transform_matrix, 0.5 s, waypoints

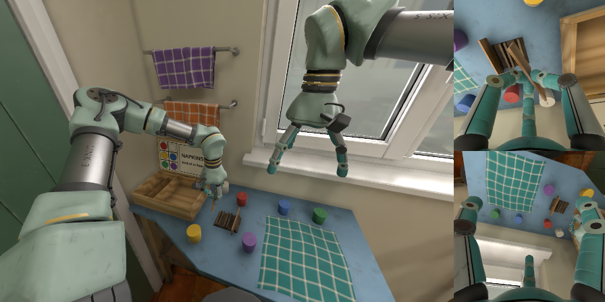R 446 81 368, 0 0 -100, 0 100 0, 142, tips 0 -82 147, 71 41 147, -71 41 147. L 440 338 114, 0 -1 -100, -50 86 -1, 0, tips 0 10 144, 5 -4 142, -5 -4 142. Base. Head 34 28. Camera 101 53 551, 73 49 -47, 56 -83 0
right matrix: -1.000 0.002 -0.003 0.446 0.002 1.000 -0.001 0.081 0.003 -0.001 -1.000 0.368; gripper: 0.142; thumb: 0.000 -0.082 0.147; index: 0.071 0.041 0.147; middle: -0.071 0.041 0.147
left matrix: -0.863 -0.505 0.002 0.440 -0.505 0.863 -0.011 0.338 0.004 -0.011 -1.000 0.114; gripper: 0.000; thumb: 0.000 0.010 0.144; index: 0.005 -0.004 0.142; middle: -0.005 -0.004 0.142
base: 0.000 0.000 0.000
head: 0.593 0.486

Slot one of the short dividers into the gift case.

right matrix: -1.000 0.002 -0.002 0.446 0.002 1.000 0.000 0.081 0.002 0.000 -1.000 0.367
left matrix: -0.401 -0.916 0.001 0.428 -0.916 0.401 0.000 0.488 0.000 -0.002 -1.000 0.116; gripper: 0.021; thumb: 0.000 -0.012 0.130; index: -0.019 0.011 0.121; middle: 0.019 0.011 0.121
